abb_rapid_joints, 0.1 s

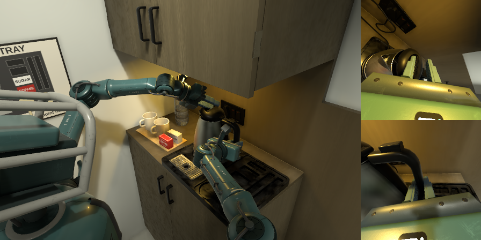R joints 100 7 -99 83 26 -58 83, 652 81 133, 93 24 -28, 27 -96 8, 16. L joints 134 45 -118 91 -90 41 82, 634 202 251, 82 -27 -51, 15 -75 64, 28. Torso joints 246. Base. Camera 125 -399 629, 45 75 -49, 84 -53 -5
T_ROB_R: MoveAbsJ [100.0,7.5,-99.3,82.5,25.9,-58.4,83.1], vmax, fine, tool0;
T_ROB_R: g_MoveTo 16.1;
T_ROB_L: MoveAbsJ [133.5,45.1,-117.9,91.4,-89.7,41.1,82.4], vmax, fine, tool0;
T_ROB_L: g_MoveTo 27.7;
Set_torso [246.3];
Set_base [0.0,0.0,0.0];

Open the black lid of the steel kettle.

T_ROB_R: MoveAbsJ [100.1,7.3,-99.9,82.7,26.2,-57.8,81.7], vmax, fine, tool0;
T_ROB_R: g_MoveTo 6.0;
T_ROB_L: MoveAbsJ [133.5,45.4,-117.5,91.6,-89.9,39.8,82.9], vmax, fine, tool0;
T_ROB_L: g_MoveTo 26.8;
Set_base [-0.1,0.1,0.0];
